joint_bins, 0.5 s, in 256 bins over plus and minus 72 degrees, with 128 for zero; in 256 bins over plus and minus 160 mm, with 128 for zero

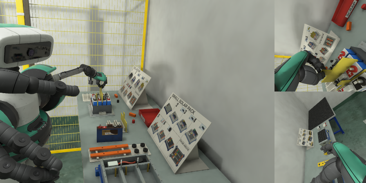R joints 70 119 -12 128 96 -84 144, 333 -405 569, 90 24 -35, 8 -91 -41, 96, tips 15 -12 123, 21 106 124, 4 106 125, -13 107 122, -28 104 102. L joints 119 128 -99 76 70 -44 -42, 152 874 198, -10 56 -82, -94 -32 -11, 0, tips 15 -39 124, 25 -52 126, 6 -53 125, -10 -43 56, -22 -41 51. Torso joints 322. Base. Camera 425 -644 700, 0 95 -33, 100 3 7

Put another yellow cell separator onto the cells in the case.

128 128 128 128 128 128 128 255 128 128 128 128 128 128 128 128 128 128 128 128 128 128 128 130 127 125 122 134 129 123 1 128 128 128 128 128 128 128 128 128 128 128 128 128 128 128 128 128 128 128
